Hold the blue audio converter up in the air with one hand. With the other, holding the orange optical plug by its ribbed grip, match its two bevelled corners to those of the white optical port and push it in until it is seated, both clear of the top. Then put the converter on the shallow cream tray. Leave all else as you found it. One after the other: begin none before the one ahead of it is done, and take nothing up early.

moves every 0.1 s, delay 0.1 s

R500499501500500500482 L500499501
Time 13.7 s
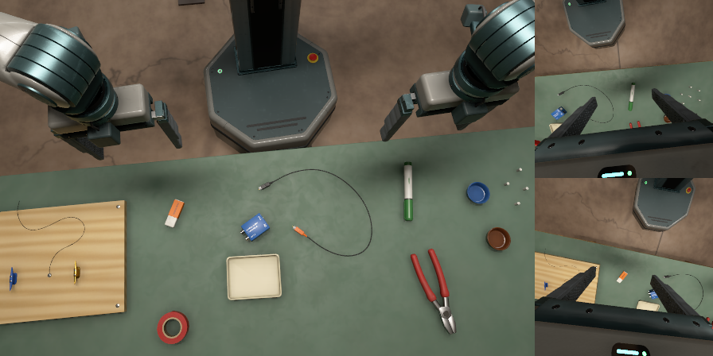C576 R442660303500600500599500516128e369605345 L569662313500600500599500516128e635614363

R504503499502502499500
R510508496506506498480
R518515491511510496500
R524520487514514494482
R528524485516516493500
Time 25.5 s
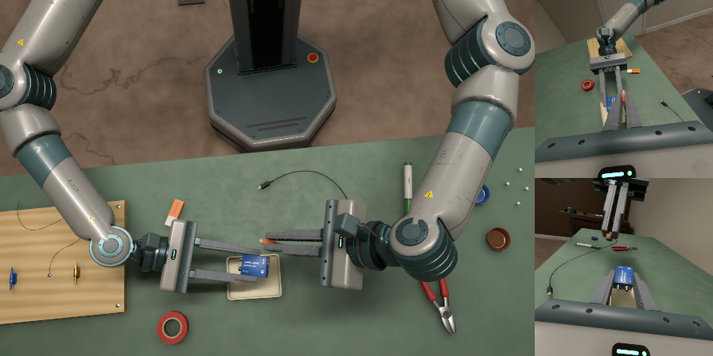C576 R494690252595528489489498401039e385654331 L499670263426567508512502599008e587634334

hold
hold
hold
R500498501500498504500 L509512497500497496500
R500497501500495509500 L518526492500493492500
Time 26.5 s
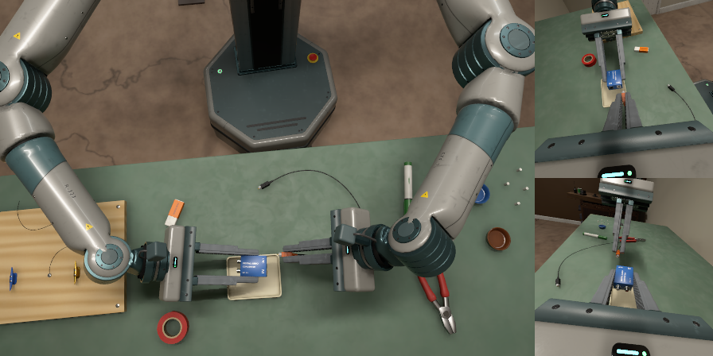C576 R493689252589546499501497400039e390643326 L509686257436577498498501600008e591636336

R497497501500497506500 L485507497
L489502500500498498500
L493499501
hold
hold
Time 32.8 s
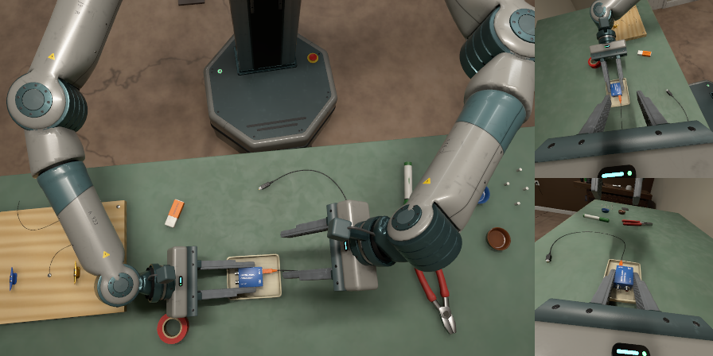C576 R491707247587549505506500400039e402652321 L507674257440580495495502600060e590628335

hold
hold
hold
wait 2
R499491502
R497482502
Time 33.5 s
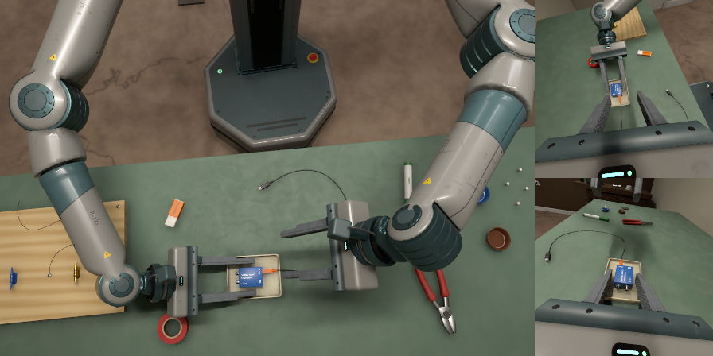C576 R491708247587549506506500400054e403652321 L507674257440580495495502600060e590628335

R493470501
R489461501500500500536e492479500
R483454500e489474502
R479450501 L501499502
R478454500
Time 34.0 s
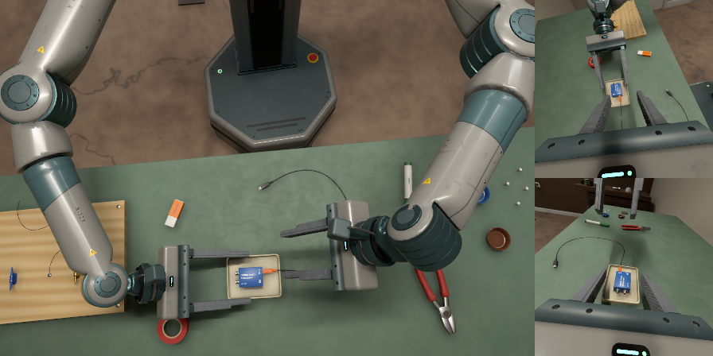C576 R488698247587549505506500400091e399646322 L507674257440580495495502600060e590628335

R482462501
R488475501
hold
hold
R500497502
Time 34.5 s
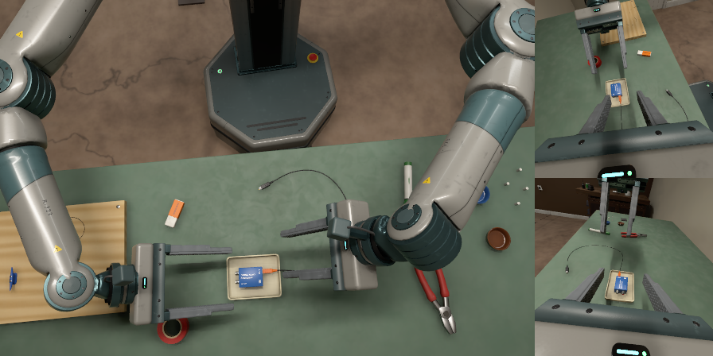C576 R481685247587549505506500400090e394639323 L507674257440580495495502600060e590628335

hold
hold
hold
hold
hold
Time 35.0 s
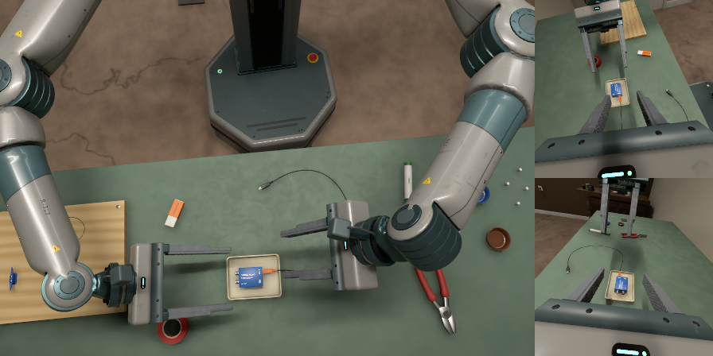C576 R481684247587549506506500400090e394639323 L507674257440580495495502600060e590628335

hold
hold
hold
hold
hold
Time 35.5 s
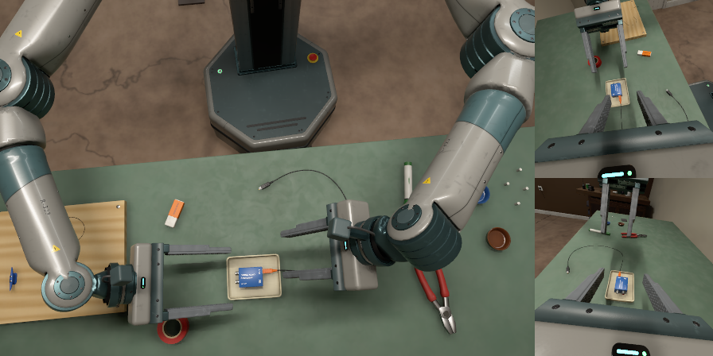C576 R481684247587549506506500400090e394639323 L507674257440580495495502600060e590628335

done
